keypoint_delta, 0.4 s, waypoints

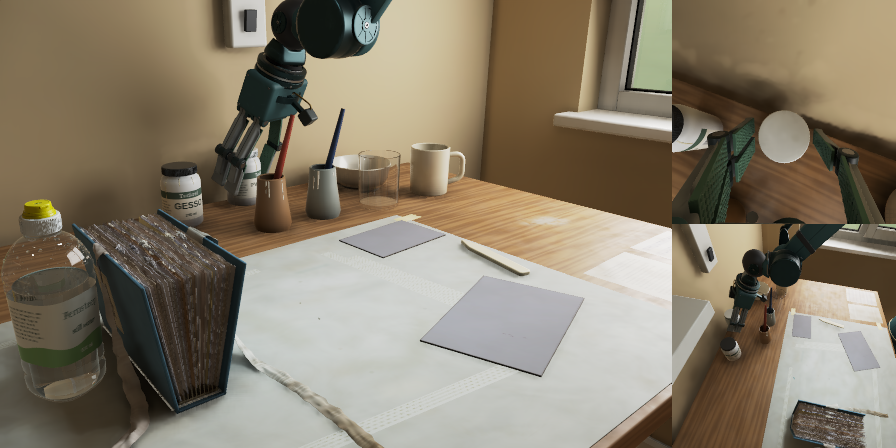R -176 292 1149, -36 91 22, 53 0 85, 98. Camera 1102, 0 33 94, 100 0 0

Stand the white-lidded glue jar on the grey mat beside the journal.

R500500500521500534478500465
